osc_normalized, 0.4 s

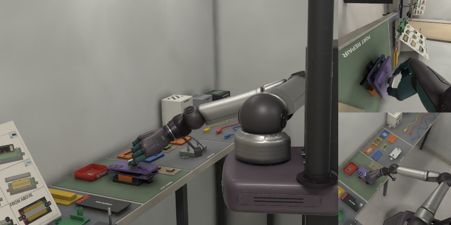R 472 -306 67, 76 -29 -58, 36 93 0, 20, tips 16 22 125, 16 69 125, 7 45 63, -10 42 56, -22 42 51. Camera 44 1336 638, 18 -95 -24, -98 -17 -4

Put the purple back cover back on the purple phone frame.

[-0.001, 0.003, -0.051, -0.013, -0.001, -0.042, 0.90, 0.000, 0.000, 0.000, 0.000, 0.000, 0.000, 0.000, 0.000, 0.000, 0.000, 0.000, 0.000, 0.000, 0.000, 0.000]
